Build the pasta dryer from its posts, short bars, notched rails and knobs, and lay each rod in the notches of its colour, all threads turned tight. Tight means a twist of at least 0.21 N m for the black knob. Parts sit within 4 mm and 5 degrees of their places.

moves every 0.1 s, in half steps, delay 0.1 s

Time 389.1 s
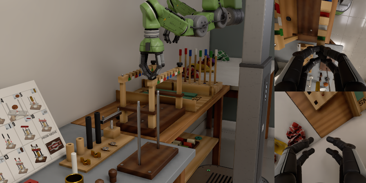C515 R558565816497600498411497455033t518475646i518525647m482524646r482475647e607525762 L514569571500600501588501452000t520503645i518494644m482497646r482507646e565526625

L503500500500616500500e499500498
L503500500501616502500e500500500
L501500502501614502500e500502500
L503500500500614500500
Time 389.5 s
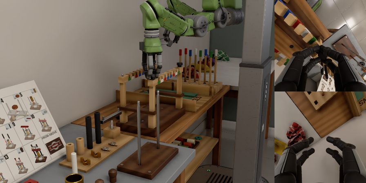C515 R558565816497600498411497455033t518475647i518525647m482524646r482475647e607525762 L514569571500600501523501403000t520503645i518494644m482497646r482507646e565526625

Re500498500 L503500500498614501500e500500500
L503498500500614503500e501504502
L503500500500616503500e501504502
L503500500500616500500e500498500
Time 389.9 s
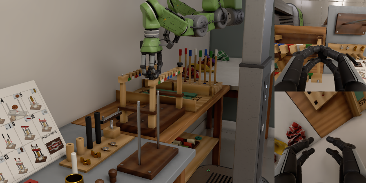C515 R558565816497600498411497455033t518475646i518525647m482524646r482475647e607525761 L514569571500600501443501418000t520503645i518494644m482497646r482507646e565526625

L503500500500614500500e500498500
L502500499500614503500e501502502
L502500499500614503500e500506500
L503500500498614501500e500504500
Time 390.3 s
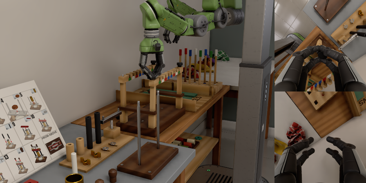C515 R558565816497600498411497455033t518475646i518525647m482524646r482475647e607525761 L514570571500600501401500487000t520503645i518494644m482497646r482507646e565525625

L503500500500608500500e500498500
L503500498500570500500
hold
L503500500
